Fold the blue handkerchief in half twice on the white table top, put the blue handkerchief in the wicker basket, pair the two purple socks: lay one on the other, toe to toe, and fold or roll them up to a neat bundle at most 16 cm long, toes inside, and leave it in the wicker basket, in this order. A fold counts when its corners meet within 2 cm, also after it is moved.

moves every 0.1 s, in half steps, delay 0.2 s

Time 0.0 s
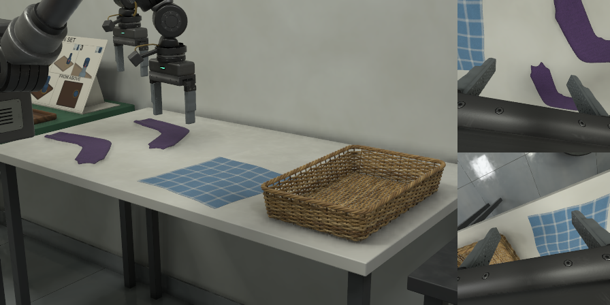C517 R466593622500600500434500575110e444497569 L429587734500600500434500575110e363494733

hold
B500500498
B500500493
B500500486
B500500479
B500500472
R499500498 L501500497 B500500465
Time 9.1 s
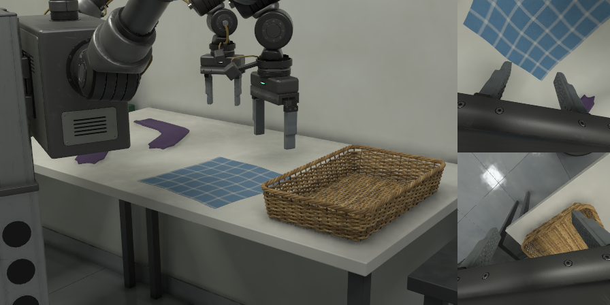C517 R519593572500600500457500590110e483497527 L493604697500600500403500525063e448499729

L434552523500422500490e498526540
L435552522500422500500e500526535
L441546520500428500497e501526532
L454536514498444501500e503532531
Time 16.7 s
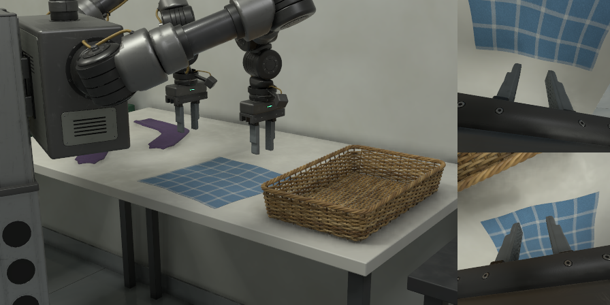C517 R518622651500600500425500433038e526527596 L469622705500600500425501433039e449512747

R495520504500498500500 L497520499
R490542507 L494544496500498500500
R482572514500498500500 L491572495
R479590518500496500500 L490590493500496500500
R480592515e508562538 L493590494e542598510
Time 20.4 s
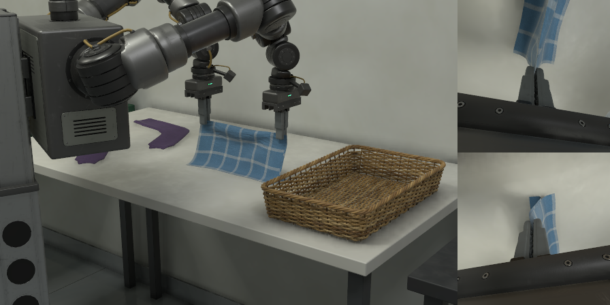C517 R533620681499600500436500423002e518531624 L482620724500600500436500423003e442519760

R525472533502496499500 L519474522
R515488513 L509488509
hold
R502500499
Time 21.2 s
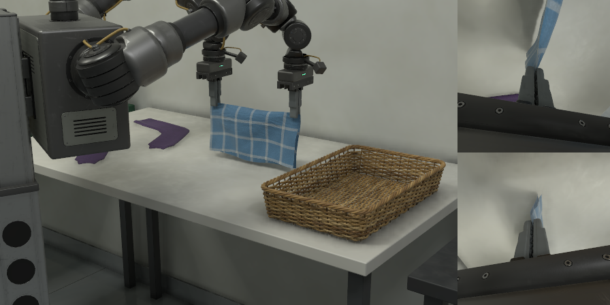C517 R542611693499600501440500420002e508531639 L488611732500600500440500420003e439515760

hold
hold
hold
hold
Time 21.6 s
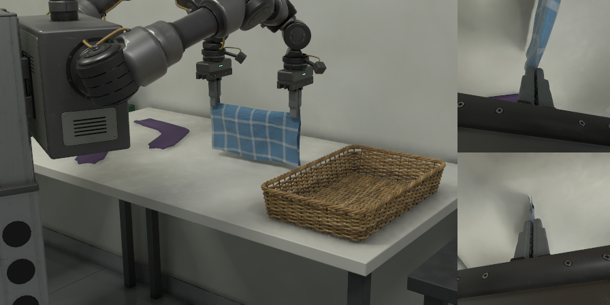C517 R542611693500600501440500420002e508531639 L488611732500600500440500420003e439515760

hold
hold
hold
hold
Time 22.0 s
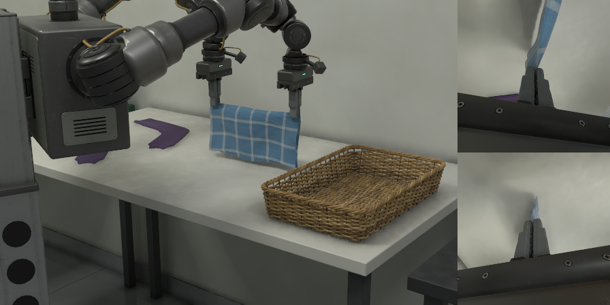C517 R542611693500600501440500420002e508531639 L488611732500600500440500420003e439515760

hold
hold
hold
hold
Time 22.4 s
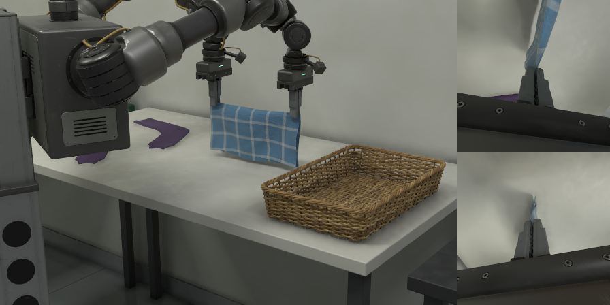C517 R542611693500600501440500420002e508531639 L488611732500600500440500420003e439515760

hold
hold
hold
R493512488 L493510490
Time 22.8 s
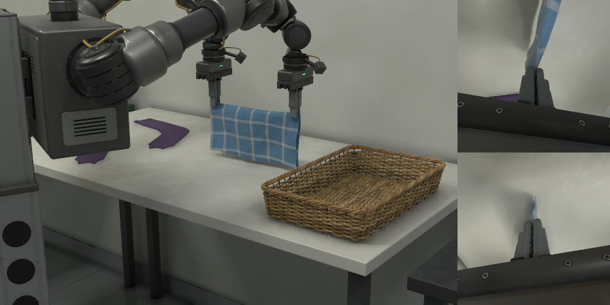C517 R542611693500600501440500420002e508531639 L488611732500600500440500420003e439515760

R482526475 L483526477
R471546458 L471544460e516516497
R461558447e546506436 L461558447
R455566439 L455566439
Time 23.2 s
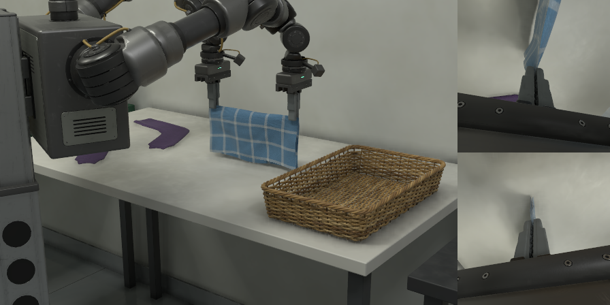C517 R540614690500600500440500420002e513531632 L486614730500600500440500420003e440517760

R454566440 L453568438
R454568440 L453568438
R454568440 L454570440
R455568437 L454568440
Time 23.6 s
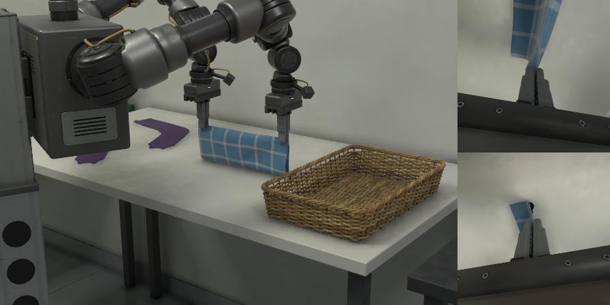C517 R532626679500600501440501420002e520533622 L478626719500600500440500420003e446522759

R455566439 L454566440
R461558447e516530471 L461558447e546544460
R467548455 L468548457
R475536467 L475536467
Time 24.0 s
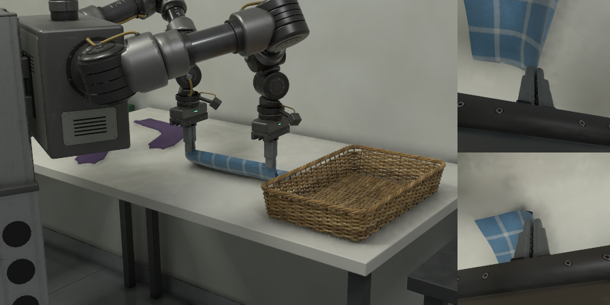C517 R523640667500600501440501420002e526541612 L469640707500600500440500420003e456532753

R481526476498500501534 L481526476500500500534
R490512487 L490512487
R496502495 L496500495
R500496500
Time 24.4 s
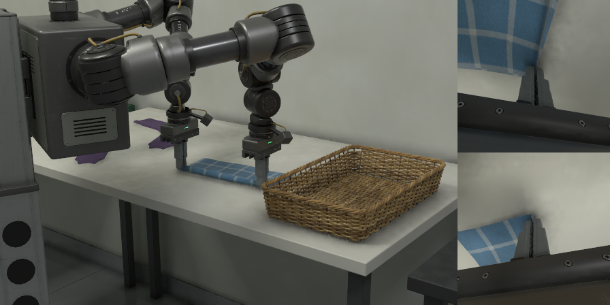C517 R518648660500600501440500420003e528545609 L464648700500600500440500420003e462539747

hold
hold
hold
hold
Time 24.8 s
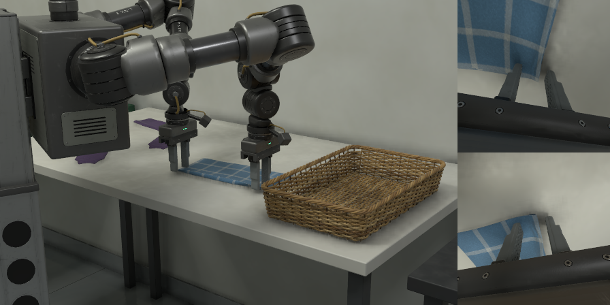C517 R517648659500600500440500420036e528545608 L463648699500600500440500420037e462539746

hold
R496478502 L503478501
R493454503499496498500 L508456503500496500500
R482440508498478495500 L527438508500478500500
R467442515497456493507 L548436514500458500507
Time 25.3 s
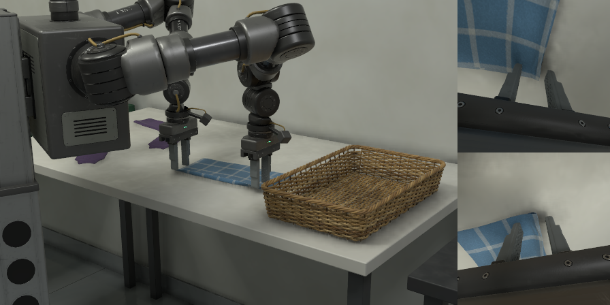C517 R517645659500600500440500420036e528545608 L464645699500600500440500420037e462538746

R459450520495440489500 L570446519500440500500
R457460526494434487505e467448549 L578464523500430500511e488476503
R457468527496430486500e464454551 L582474523500426500500e496488500
R455472526498428486504e466458546 L585476524500424500504e500494496
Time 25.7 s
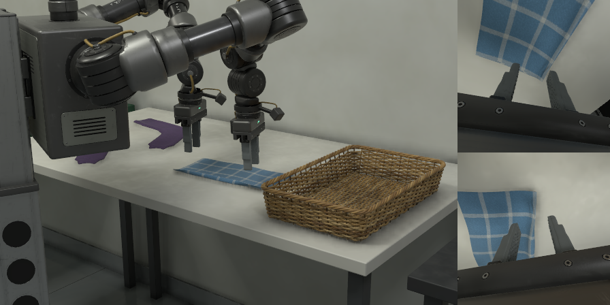C517 R510634662506600499468501405046e524535613 L474634702500600500468500405048e457528748

R455476526501428487500e469468538 L582478523500426500500e504500494
R453476527502428486504e469470533 L582476523500426500504e509502490
R454476529505428487500e473472527 L582476523500426500500e512506484
R454476529505428487500 L585476524502426499500
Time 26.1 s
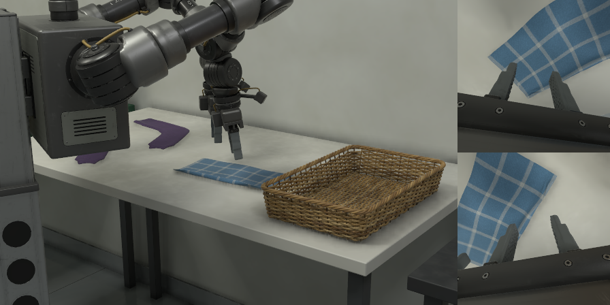C517 R501629668516599503518500402054e517526622 L491629707500600500520500402056e457527748

R454476529506430489500 L582478523501428497500
R456478528509434490506 L574480520501432497505
R463480525508446492500 L556484517500448500500
R471486517507458495500 L537488510500466500500
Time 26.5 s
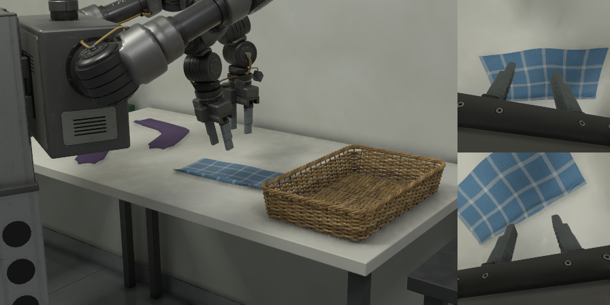C517 R491623675520596518567500426060e512520627 L509624712500600500570500428061e461529743

R483492510504476498500 L519494505
R493498503502492499500 L507498501502494499500
hold
R500500500
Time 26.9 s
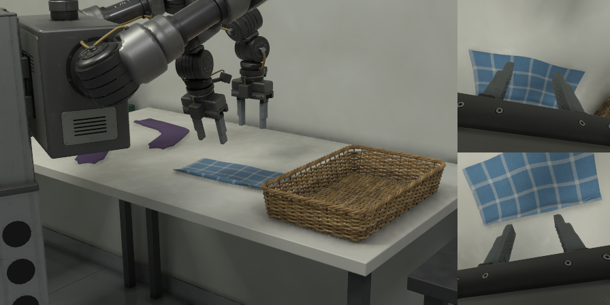C517 R487622677518595525581500441060e511520627 L514622713500600500580500440061e463530740

hold
R501508502 L496508495
R504522505 L487522486
R506544508500498500500e507534516 L477544473
R509564511e510552522 L470566461
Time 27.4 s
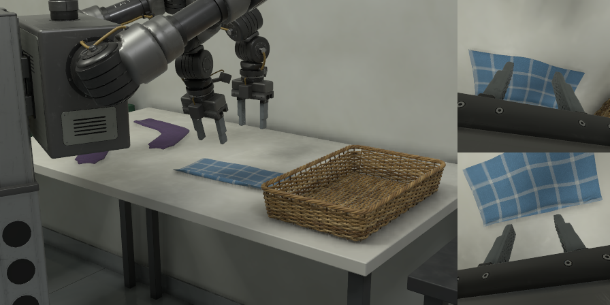C517 R487622677518595525580500440060e511520627 L514623713500600501580500441061e463531740

R510578513e513566525 L467578455
R511580515 L468580457499498498500
R507574510 L475574467
R504562505 L486562482e512540493
